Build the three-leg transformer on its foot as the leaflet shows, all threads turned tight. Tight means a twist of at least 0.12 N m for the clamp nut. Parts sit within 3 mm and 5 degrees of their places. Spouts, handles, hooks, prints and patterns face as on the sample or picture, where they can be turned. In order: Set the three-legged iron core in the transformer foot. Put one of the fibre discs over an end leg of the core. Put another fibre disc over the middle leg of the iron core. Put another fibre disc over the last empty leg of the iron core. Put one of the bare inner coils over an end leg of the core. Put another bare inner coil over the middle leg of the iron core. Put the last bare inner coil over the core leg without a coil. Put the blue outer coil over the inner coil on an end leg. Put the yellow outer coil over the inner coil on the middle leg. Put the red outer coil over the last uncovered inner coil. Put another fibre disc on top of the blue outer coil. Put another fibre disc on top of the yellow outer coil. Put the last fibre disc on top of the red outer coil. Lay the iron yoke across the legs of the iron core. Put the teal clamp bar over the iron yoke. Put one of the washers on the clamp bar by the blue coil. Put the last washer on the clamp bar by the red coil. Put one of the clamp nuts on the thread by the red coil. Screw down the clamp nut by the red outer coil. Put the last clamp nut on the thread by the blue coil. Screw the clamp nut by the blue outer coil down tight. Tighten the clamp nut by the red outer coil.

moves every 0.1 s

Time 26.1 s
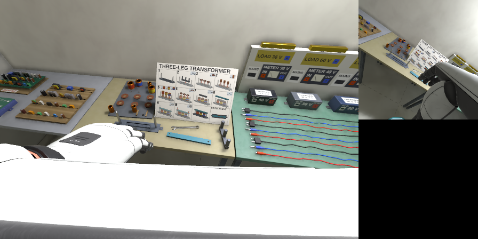C547 R465585287501600499521500598136t521485675i530648677m506649678r482650673l460647646e565532251

R501499500
hold
Ri501500500m501500500r500485502l500497502
Ri503500500m502500500r501441491l502469509
Rm503500500r502416458l509424494
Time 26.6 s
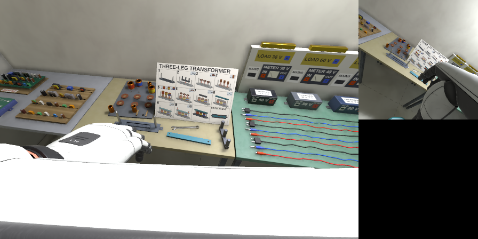C547 R465584287501600499521500598136t521485675i532648677m507649678r483609671l461627654e565532251

Ri503501500r503429424l511413454
Rr501467433l506445432
Rr501494465l502484451
Rl499502479
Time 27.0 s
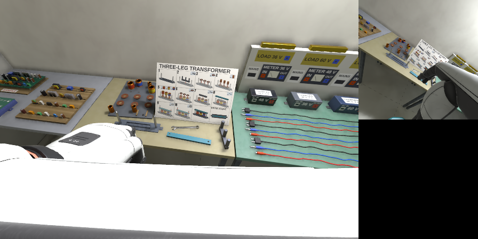C547 R465584287501600499521500598136t521484675i534648677m509649678r485557596l469554590e565532251

Ri500499500r501500497l501501494
R503496504t500506502i500494501m500494500r501500498l501501495
R505491509t500511502i500489501m500488500
R510491520500502500500t500511501i500493499m500488500
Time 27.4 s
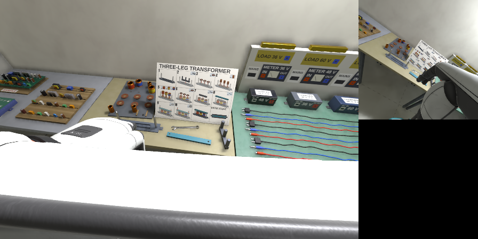C547 R466582290501600499522501598125t522492677i534637680m509640678r486557594l470555585e566532251

R517497534500505500500t500511500i500496498m500488500
R523504543500507500500t500509499i500494498m500488500
R527508547501508500500t500511500i500489500m500488500
R529511546501508500500t500512500i500488500m500488500
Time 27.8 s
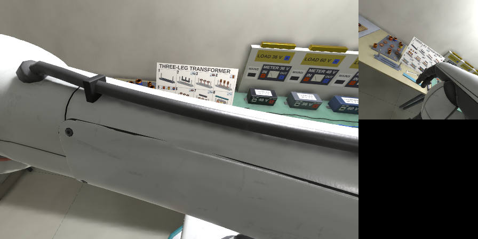C547 R475584308501600498531502595100t522505677i534627678m509626678r486557594l470555584e567532246

R531512545501508500500t500512500i500487500m500488500
R532513543502508500500t500511500i500488500m500488500
R533514542502508500500t500510500i500488500m500488500
R534514541502508499500t500510500i500488500m500488500
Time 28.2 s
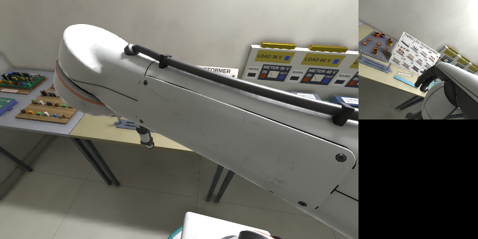C547 R488590327500600497542503591071t522519677i533611678m509610678r486557594l470555584e566533240

R536514541502508499500t500510500i500488500m500488500
R537515539502508499500t500509500i500488500m500488500
R537516538502508499500t500510500i500488500m500488500
R538517537502508499500t500510500i500495500m500495500
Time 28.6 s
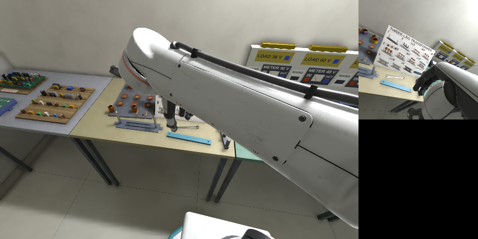C547 R504597344500600497552503585044t522531677i534596678m509595678r486557594l470555584e560532237

R538517536502508499500t500510500i500495500m500495500
R539517534502508499500t500503499m500497499
R540518533502508499500t501514496i499489498m500490497r500501497l500501497
R541519532502507499500t500503500i500498500m501500500r500501500l501500500
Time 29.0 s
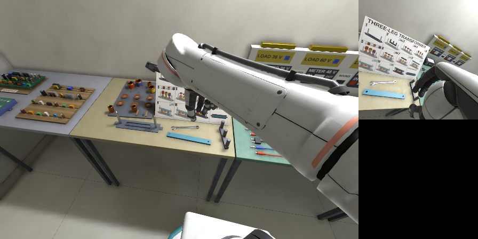C547 R520605359499600497561502579025t522543675i533589677m509588676r486557592l470556583e553531239

R541520531502507499500t500509499i500496499m500497499r500500499l500500499
R541522529502508499500t501516496i499493498m500494498r500501496l500500497
R541523527502508499500t499498501i500502501m500501501r500500501l500500501
R542526526502508499500t499492502i501505501m500505502
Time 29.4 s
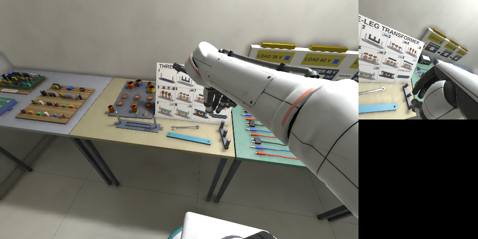C547 R538615372499600498570502572017t522549674i533587677m509587677r486557591l470556583e548530247

R540528524501508499500r500500503
R539531523501508499500r500500501
R537534521502508499500
R534538517502508499500
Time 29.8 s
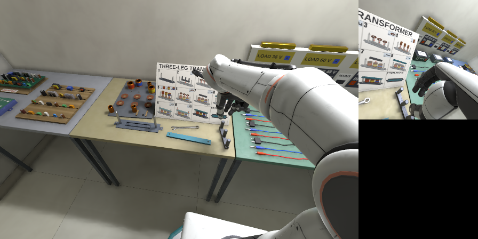C547 R554629381499600498578502563030t521541676i534592678m509592678r486557594l470556584e545530259

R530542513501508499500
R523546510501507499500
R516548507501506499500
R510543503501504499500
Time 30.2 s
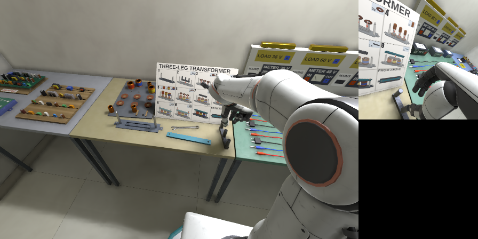C547 R563648386499600498583502555030t521541676i534592678m509592678r486557594l470556585e545532273

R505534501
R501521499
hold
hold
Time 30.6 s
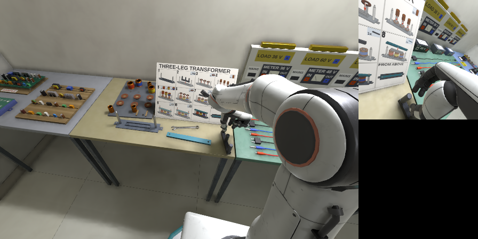C547 R564656386500600499584501555030t521541676i534592678m509592678r486557594l470556585e545534278

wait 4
R501499499
hold
hold
R500498499
R500494499501502500500
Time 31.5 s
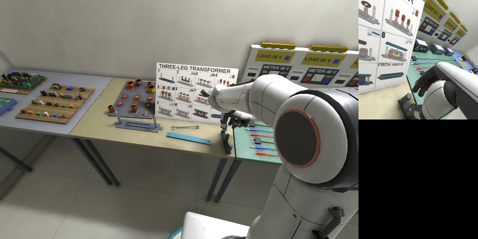C547 R564655386500600499584501555030t521541676i534592678m509592678r486557594l470556585e545534278

R501492497501504500500
R502497492500508500500
R504505489500510500500
R504509490500509500500
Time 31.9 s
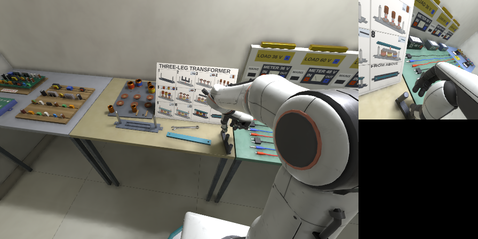C547 R565655383500600500590500544030t521541676i534592678m509592678r486557594l470556585e544533277

R503509494500507500500
R502506497
R501502498
hold
hold
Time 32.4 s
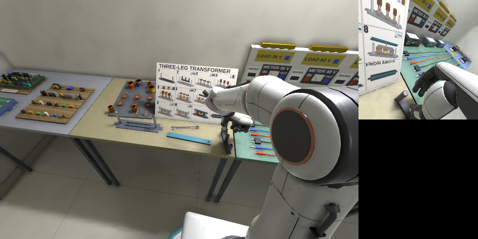C547 R565658382500600500592500540030t521541676i534592678m509592678r486557594l470556585e544534279

R500507499
R500515499
R500521499
R500520499500500500500
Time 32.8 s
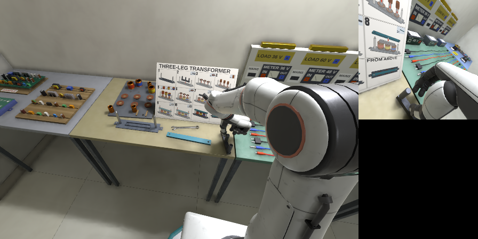C547 R565663382500600500592500540030t521541676i534592678m509592678r486557594l470556585e544535283

R500517499
R501511499
R501505499
hold
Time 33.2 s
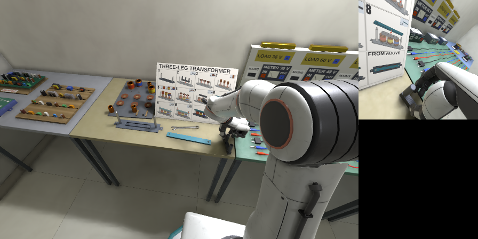C547 R565668382500600500592501540029t521541676i534592678m509592678r486557594l470556585e544536286

hold
hold
R500495499t501498501
R500487499
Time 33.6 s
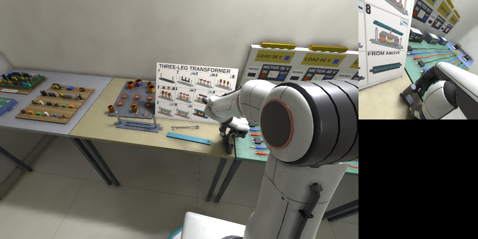C547 R565668382500600499592501540029t521541676i534592678m509592678r486557594l470556585e544536285

R501479499
R501475499
R500477499t500501500
R500483500
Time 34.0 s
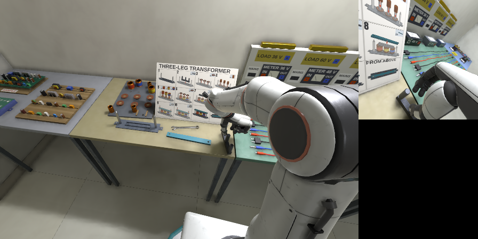C547 R565658382500600500592500540031t521540677i534592678m509592678r486557594l470556585e544534280

R501491500
R501497499
hold
hold
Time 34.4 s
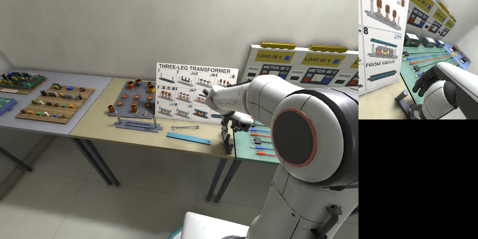C547 R565656382500600500592500540030t522541677i534592678m509592678r486557594l470556585e544534278

R502500499
R503501498
R501502499
R499502500
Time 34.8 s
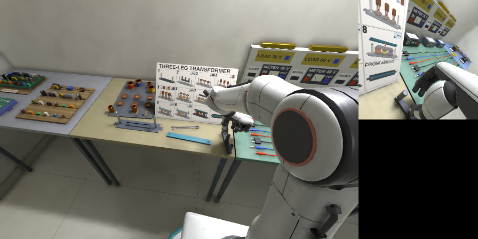C547 R565657382500600500592500540030t522541677i534592678m509592678r486557594l470556585e544534279

R499502500
hold
hold
hold
R501507499
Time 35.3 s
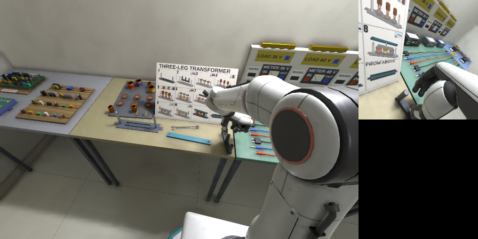C547 R565658382500600500592500540030t522541677i534592678m509592678r486557594l470556585e544534279

R501515499
R501520499
R501520499
R501517499
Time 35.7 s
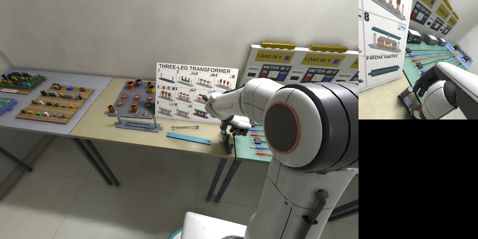C547 R566665382500600499592500540030t522541677i534592678m509592678r486557594l470556585e544536284

R500511499
R500505499
hold
Rt500499500
hold
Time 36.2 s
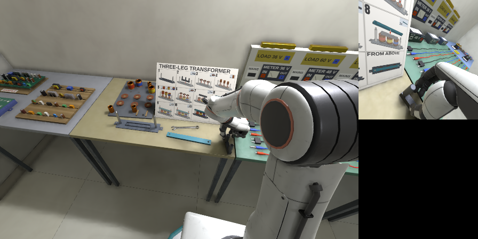C547 R565668382499600500592501540029t521542676i534592678m509592678r486557594l470556585e544536286

R501501499
R501495499t500498500
R501488499
R500479499
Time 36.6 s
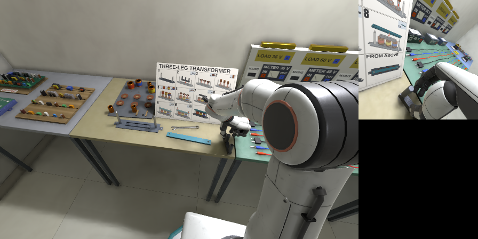C547 R566665382500600500592500540031t521540676i534592678m509592678r486557594l470556585e544536284

R500475499t500501500
R500477499
R501484499
R501491499
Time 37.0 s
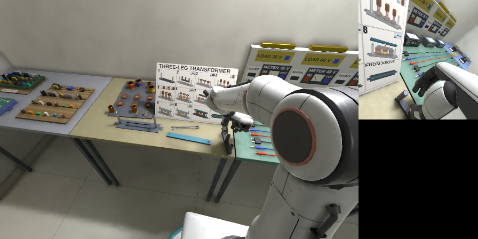C547 R566656382500600500592500540030t521541676i534592678m509592678r486557594l470556585e544534279

R501497499
hold
hold
R499492498
R497485495
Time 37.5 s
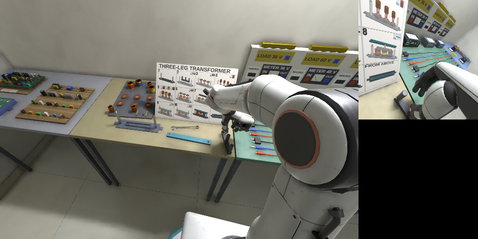C547 R565654381500600500592500540030t521541676i534592678m509592678r486557594l470556585e544534278

R493483489
R490488482500501500500
R492496483
R497503489
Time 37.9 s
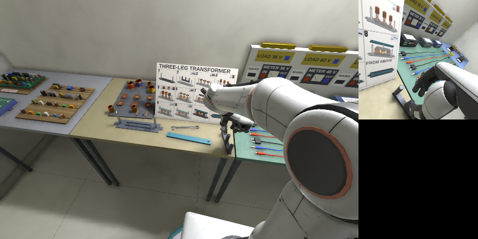C547 R562651375500600500592500539030t521541676i534592678m509592678r486557594l470556585e544532271

R500504495
R500501498499500500500
R500499499
hold
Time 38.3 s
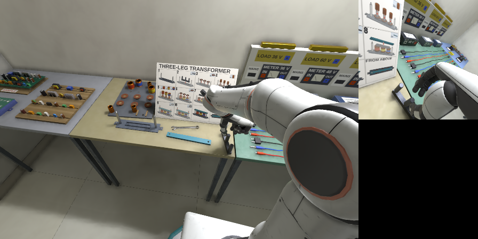C547 R562651374500600499592500539030t521541676i534592678m509592678r486557594l470556585e544532270

R501501500
R501508499
R500515499
R500520499
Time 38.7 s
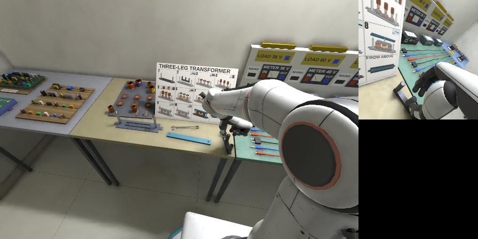C547 R562656375500600499592500539030t521541676i534592678m509592678r486557594l470556585e544532273

R500520499
R501517499
R501511499
R500505499
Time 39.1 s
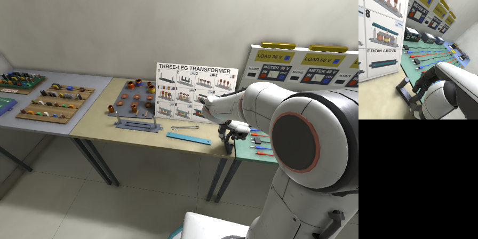C547 R562663374500600499592500539030t521541676i534592678m509592678r486557594l470556585e543533277

hold
hold
hold
Rt500504500i500496500m500495500
hold
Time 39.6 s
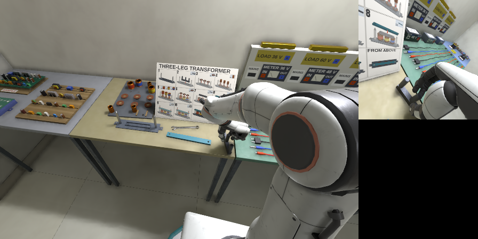C547 R562663374500600499592500539026t521543676i534590678m509590678r486557594l470556585e543533277

Rt500504500i500496500m500495500
Rt500504500i500496500m500495500
Ri500496500m500495500
Rt500503500i500496500m500495500
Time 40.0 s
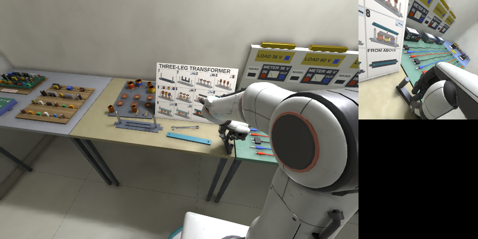C547 R562663374500600499592500539016t521547676i534585678m509584678r486557594l470556585e543533277

Rt500504500i500495500m500495500
Ri500495500m500500499
Rt500504500i500495500m500501499
Rt500505498i499498499m500496498
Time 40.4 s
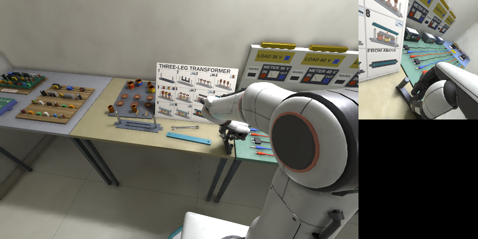C547 R562663374500600499592500539011t521550677i535581679m509583678r486557594l470556585e543533277

Rt502518494i498492496m499489496r499500497l500500497
Rt503525491i497488495m499486495r500500496l501501496
Rr500500496
Rr500500496l501501496
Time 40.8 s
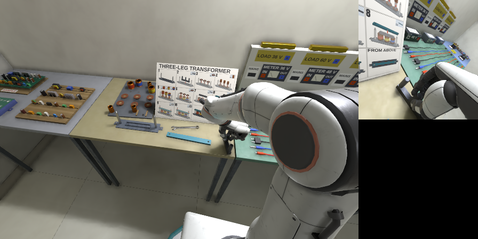C547 R562663374500600499592500539007t522552676i534581678m508579677r486557589l470556581e543533277

Rr500500496
Rr500500496l501501497
Rt502523491r500501496l500501497
R501496499
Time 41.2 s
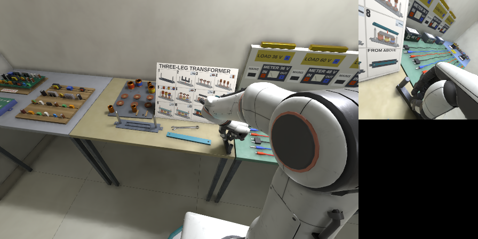C547 R562663374500600499592500539007t522552676i534581678m508579677r486558585l470558576e543533277

R501489499r499501496l500501497
R501479500t502524491i497487495m500488494r499501496l500501497
R501467500t502527489i496484494m500486493l500501497
R500457500t503531487i496483493m499484492r500502498l500501498
